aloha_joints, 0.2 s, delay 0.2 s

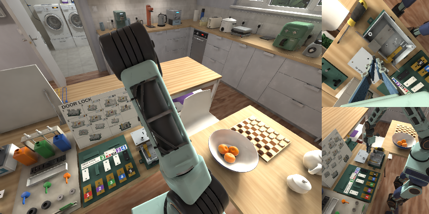R joints -18 38 -22 117 28 30 90, 460 -4 102, 1 0 -100, -91 42 0, 8. Torso joints 430. Base. Camera -4 104 771, 67 -27 -69, -37 -93 0
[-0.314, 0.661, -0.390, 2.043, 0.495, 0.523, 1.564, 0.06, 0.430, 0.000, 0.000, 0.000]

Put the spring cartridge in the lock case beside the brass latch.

[-0.513, 0.577, -0.528, 2.297, 0.723, 0.438, 2.078, 0.00, 0.430, 0.000, 0.000, 0.000]
